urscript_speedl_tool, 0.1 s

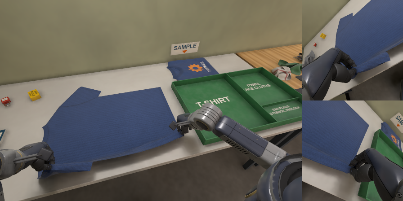R 141 584 372, 4 99 -12, -25 12 96, 0, tips 14 51 120, 22 59 126, 3 58 125, -12 51 122, -28 54 109. L -335 500 191, 3 99 -12, 25 -12 -96, 0, tips 14 -47 121, 20 -58 125, 4 -57 125, -12 -53 122, -27 -55 109. Base. Head -15 45. Camera 659, 0 71 71, 100 0 0

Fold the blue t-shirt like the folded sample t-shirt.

speedl(in_tool([0.006, 0.016, -0.013, 0.16, 0.03, -0.02]), a=5) # right
rq_move(255) # right
set_thumb([0.000, 0.000, 0.000]) # right
set_index([0.000, 0.000, 0.000]) # right
set_middle([0.000, 0.000, 0.000]) # right
set_ring([0.000, 0.000, 0.000]) # right
set_little([0.000, 0.000, 0.000]) # right
speedl(in_tool([-0.004, -0.114, -0.045, -0.08, 0.02, 0.00]), a=5) # left
rq_move(255) # left
set_thumb([0.000, 0.000, 0.000]) # left
set_index([0.000, 0.000, 0.000]) # left
set_middle([0.000, 0.000, 0.000]) # left
set_ring([0.000, 0.000, 0.000]) # left
set_little([0.000, 0.000, 0.000]) # left
set_base([0.000, 0.000, 0.00])
set_head([0.00, 0.00])
